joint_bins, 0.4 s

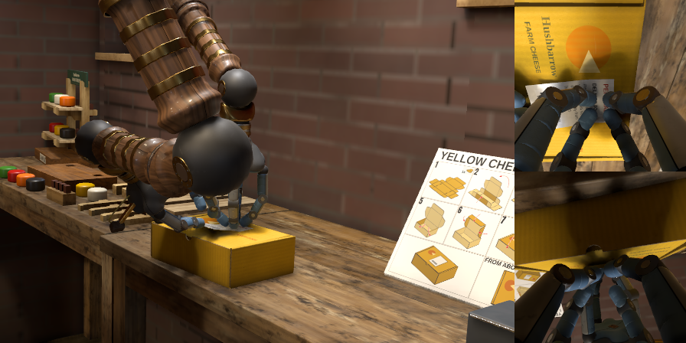R joints 48 34 -139 118 -33 -88 51, 439 66 116, 79 15 -59, 35 67 65, 24, tips 0 -11 179, 22 -2 176, 0 32 179, -32 0 179. L joints 29 83 -128 108 67 -57 -32, 539 92 98, 2 0 -100, 51 86 1, 17, tips 0 18 178, 20 0 178, 1 -18 178, -19 1 178. Torso joints 544. Base. Camera -164 -1270 452, 48 86 -16, 88 -48 4

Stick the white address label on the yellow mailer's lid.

128 128 128 128 128 128 128 30 128 128 128 127 129 129 128 128 128 128 128 128 128 128 128 128 128 128 128 33 128 129 128 128 129 129 127 127 128 127 127 128 128 128 128 128
